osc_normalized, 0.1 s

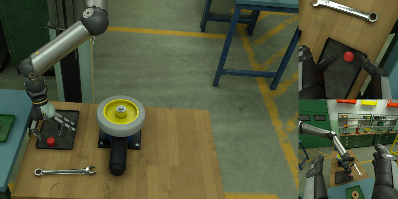R 559 -125 552, 2 100 -7, 100 -1 8, 126, tips 0 -75 145, 23 74 147, 0 74 147, -23 74 147. L 590 187 57, 25 24 -94, 54 -84 -7, 45, tips 0 32 145, 23 -98 133, 0 -31 146, -23 -101 131. Camera 1364 672 1108, -72 -9 -69, -21 97 9

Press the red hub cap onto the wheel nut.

[0.000, 0.000, 0.000, 0.000, 0.000, 0.000, -1.00, 0.000, 0.000, 0.000, 0.000, 0.000, 0.000, 0.000, 0.000, 0.000, 0.000, 0.000, 0.000, -0.003, -0.006, -0.032, 0.005, 0.007, 0.043, 0.28, 0.000, 0.000, 0.000, 0.000, 0.000, 0.000, 0.000, 0.000, 0.000, 0.000, 0.000, 0.000]
